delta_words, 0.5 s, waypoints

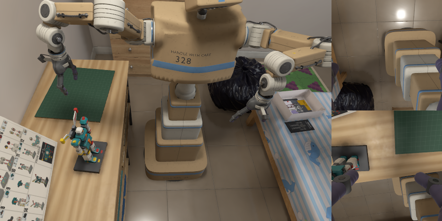R -361 679 645, 0 100 -1, 16 1 99, 76, tips 0 -46 146, 0 46 147. L 421 758 554, 0 100 0, -100 0 -6, 126, tips 0 75 146, 0 -74 147. Base. Camera 1784, 5 79 61, 100 -7 0

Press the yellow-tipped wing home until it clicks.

done
